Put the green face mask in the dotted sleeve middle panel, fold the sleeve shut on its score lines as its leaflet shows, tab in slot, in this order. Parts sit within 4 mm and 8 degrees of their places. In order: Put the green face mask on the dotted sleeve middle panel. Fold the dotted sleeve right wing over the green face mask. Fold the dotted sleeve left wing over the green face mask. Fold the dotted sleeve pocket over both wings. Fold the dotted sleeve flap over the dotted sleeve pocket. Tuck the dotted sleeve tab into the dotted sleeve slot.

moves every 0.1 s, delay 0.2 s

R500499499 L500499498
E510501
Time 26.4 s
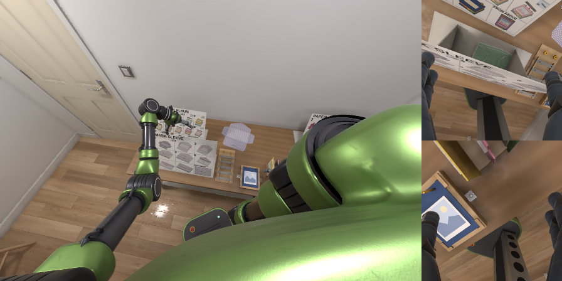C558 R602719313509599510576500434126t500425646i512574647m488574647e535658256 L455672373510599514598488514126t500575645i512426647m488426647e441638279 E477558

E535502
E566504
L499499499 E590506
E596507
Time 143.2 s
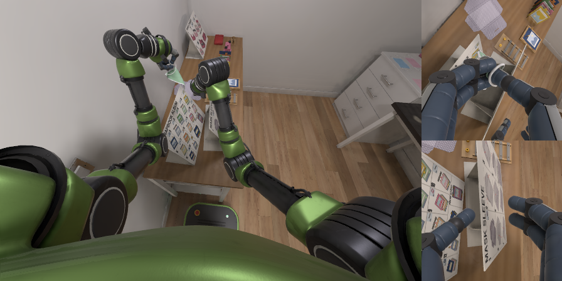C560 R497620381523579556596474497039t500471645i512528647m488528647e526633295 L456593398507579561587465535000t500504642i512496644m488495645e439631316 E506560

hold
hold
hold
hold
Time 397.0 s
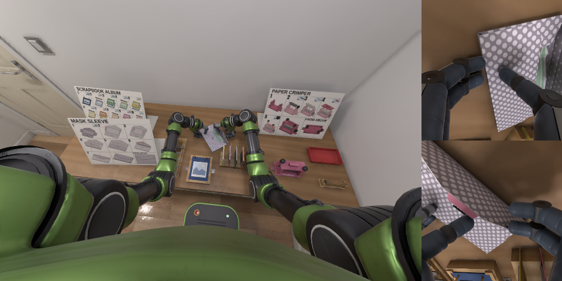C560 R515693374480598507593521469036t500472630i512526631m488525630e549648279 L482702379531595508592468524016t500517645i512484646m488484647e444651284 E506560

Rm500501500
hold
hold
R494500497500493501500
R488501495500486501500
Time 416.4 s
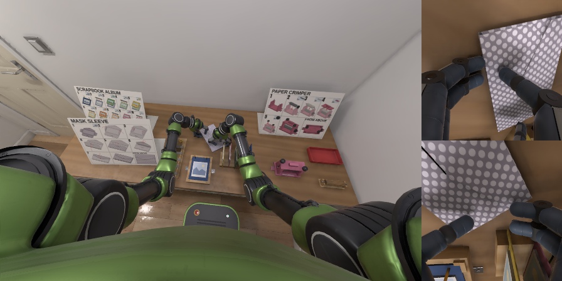C560 R510701357504600492600496498038t500472629i512527631m488527631e544649277 L482702379531595508592468524016t500517646i512484647m488484647e444651284 E506560

R494508500
R499506500
R500505499
hold
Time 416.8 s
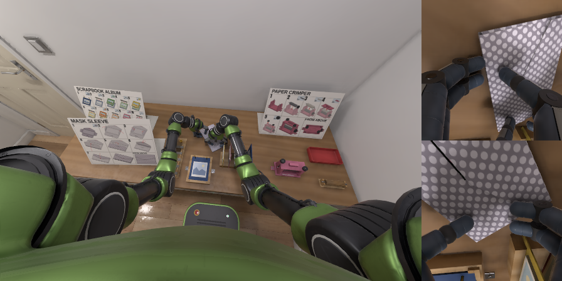C560 R506703358507599493600493496038t500472629i512527631m488527631e542648278 L482702379531595508592468524016t500517646i512484647m488484647e444651284 E506560

Rt500500501
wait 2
L500502498
L499500499
L497497500t500496498
R501502499t500499502 L495494502
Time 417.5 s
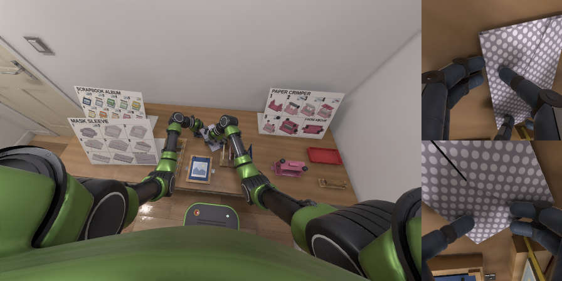C560 R505704358506600493600493496037t500473629i512527631m488527631e542648278 L482702379531595508592468524016t500517646i512484647m488484647e444651285 E506560

L493493508
Rt500498502 L490492515t500502501i500501500
L489495522t500503502i500498501
L488497527i500497501
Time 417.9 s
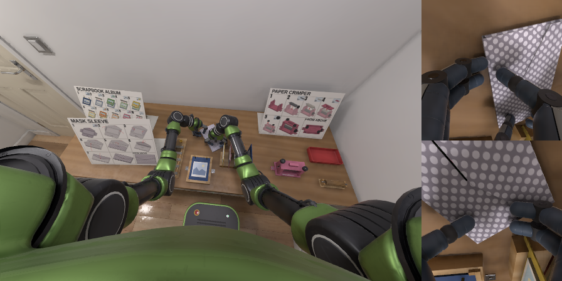C560 R505704358506600493600493496037t500473629i512527631m488527631e542648278 L481700381530595508592469524011t500514644i512487646m488484647e444651285 E506560

L489499529
Rt500497502 L489499529t500501500i500498500
L494500527
L501502523
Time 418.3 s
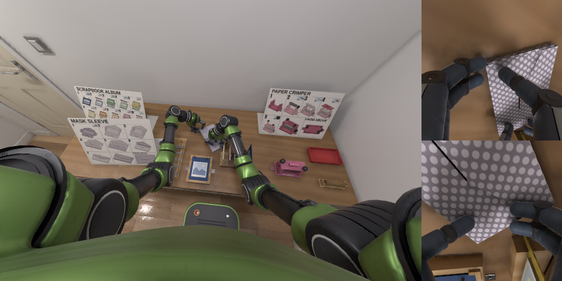C560 R505704358506600493600493496037t500473629i512527631m488527631e542648278 L477700389530595507592469524015t500517646i512485647m488484647e443647293 E506560

R501503499 L509503517
L514504512
L517504508
Rt500496502 L517505506
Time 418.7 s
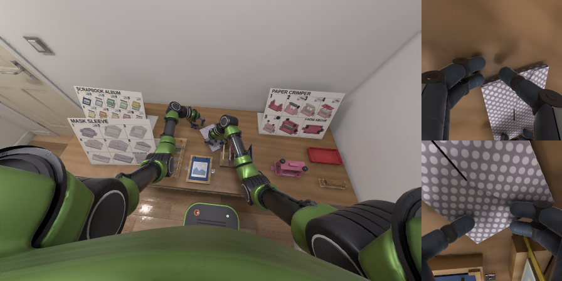C560 R505704358506600493600494496037t500473629i512527631m488527631e542648278 L477701397530595507592469524016t500517645i512484646m488484647e443642302 E506560

L512503504
L507501502
hold
hold
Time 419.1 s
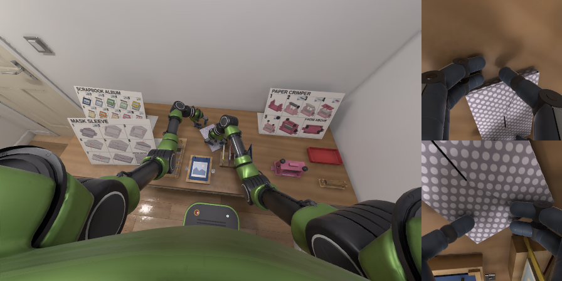C560 R505704358506600493600494496037t500473629i512527631m488527631e542648278 L482702399530595507592469524016t500517645i512484646m488484647e445640305 E506560

hold
L501500497
L502500496
L502499495
Rt500496502 L502499496
L502499496
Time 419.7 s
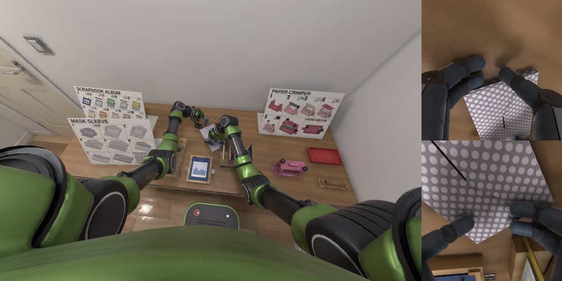C560 R505704358506600493600494496037t500472629i512527631m488527631e542648278 L482702398530595508592469524016t500517645i512484646m488484647e445640305 E506560

hold
L502499497
hold
Rt500495502
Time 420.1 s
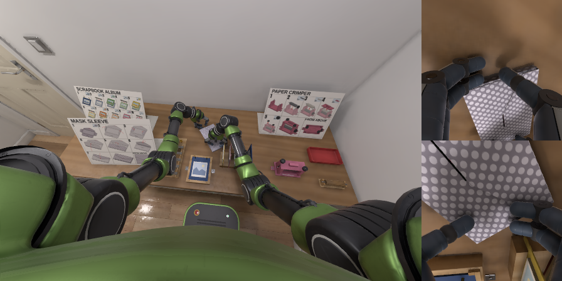C560 R505704358506600493600494496037t500472629i512527631m488527631e542648278 L483702397530595508592469524016t500517645i512484646m488484647e445641304 E506560

Lm500501500
hold
hold
hold
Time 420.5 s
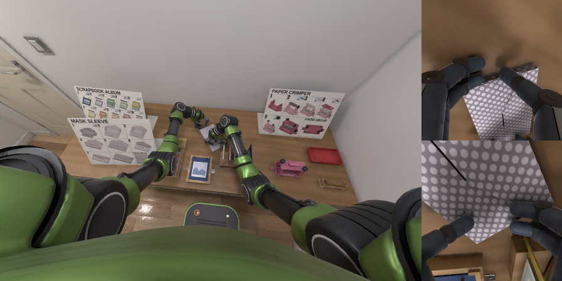C560 R506704358506600493600494496038t500472629i512527631m488527631e542648278 L483702397530595508592469524016t500517645i512484646m488483647e445641303 E506560

L501500498
L501500497
hold
L501499497
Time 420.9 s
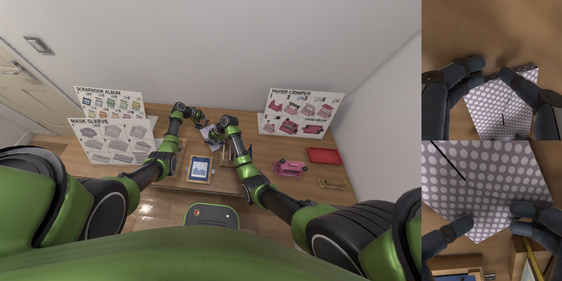C560 R506704358506600493600494496038t500472629i512527631m488527631e542648278 L483702397530595508592469524016t500517645i512484646m488484647e445641303 E506560

hold
hold
hold
L499500500t500508500i500491500m500492499
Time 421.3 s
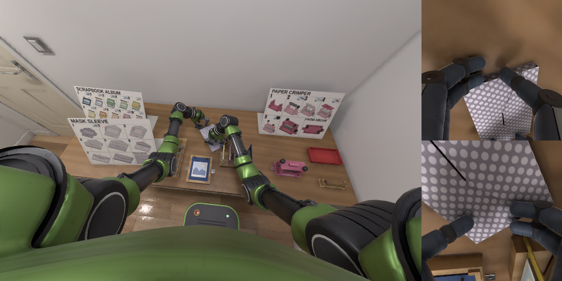C560 R506704358506600493600494496038t500472629i512527631m488527631e542648278 L483702397530595508592469524016t500517645i512484646m488484647e445642302 E506560

R501502499 L498498503t500517500i500483500m500482499
R501499499 L497492505m500479499
R501494499 L496483507i500487501m500483500
R502485501t500497501 L497473506i500493500
R504475503500501500500 L499464504i500498500m500500501
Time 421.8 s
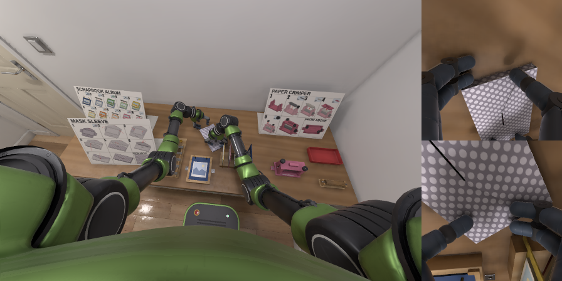C560 R506703358506600493600493496039t500471630i512527631m488527631e542648278 L483701398530595508592469524046t500532646i512470646m488468646e445641303 E506560

R511466507502505503500t500503499 L503455501m500504501
R517461510504510506500 L506449499
R523460512505515509500t500503499 L508445498m500503500
R526460513506518511500t500502499 L509447497
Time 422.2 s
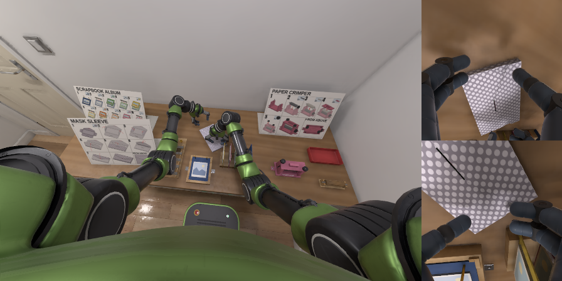C560 R515695355505600494600495494040t500469631i512527631m488527631e550647274 L489689395530595508592469524051t500534646i512466647m488465647e452640299 E506560

R528460514506519512500 L507462497
R527462513506518511500 L504479498
R520472509505513508500
L500497499
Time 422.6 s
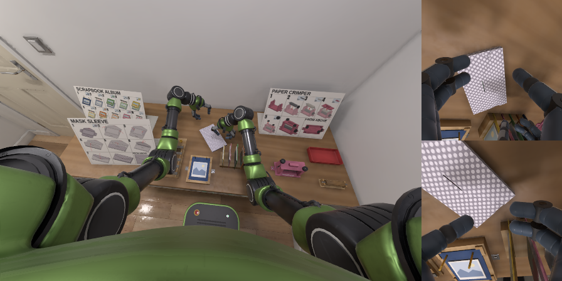C560 R522682361492600500597508475038t500472630i512527631m488527631e554649273 L492674394530595508592469524050t500534646i512467647m488467647e453640300 E506560

hold
hold
hold
hold
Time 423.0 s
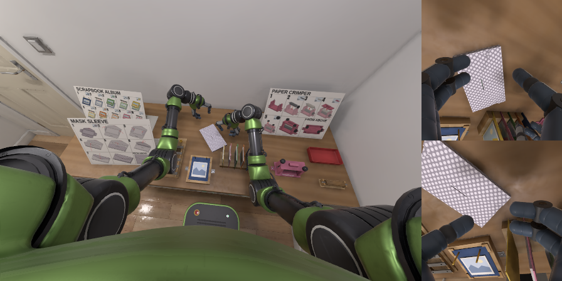C560 R526677363487599505593514467038t500472629i512527631m488527631e557649272 L492673394530595508592469524050t500534646i512467647m488467647e453640300 E506560

hold
L501499498
hold
hold
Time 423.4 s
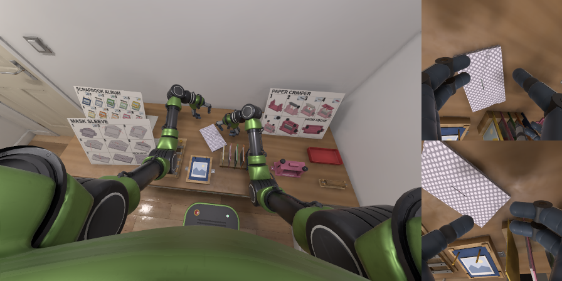C560 R526677363487599505593514467038t500472629i512527631m488527631e557649271 L492673394530595508592469524050t500534646i512467647m488467647e453640300 E506560

hold
hold
hold
hold
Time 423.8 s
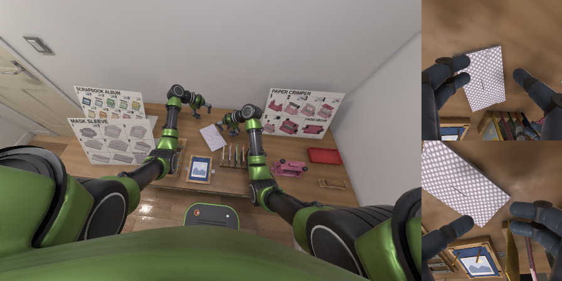C560 R526677363487599505593514467038t500472629i512527631m488527631e557649271 L492673394530595508592469524050t500534646i512467647m488467647e453640300 E506560

done
